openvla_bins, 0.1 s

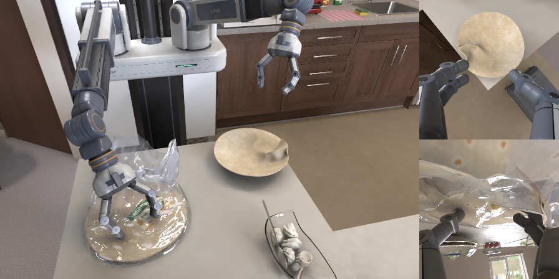R -170 193 678, 42 89 17, 76 -45 48, 70, tips 0 -44 145, 12 44 146, -12 43 147. L 185 -157 846, -26 96 14, -87 -30 39, 56, tips 0 37 146, 12 -36 147, -12 -37 147. Camera 1496, 0 -80 -60

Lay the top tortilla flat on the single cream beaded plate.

128 128 128 128 128 128 142 128 128 128 128 128 128 128 128 128 128 128 128 128 128 128 114 128 128 128 128 128 128 128 128 128
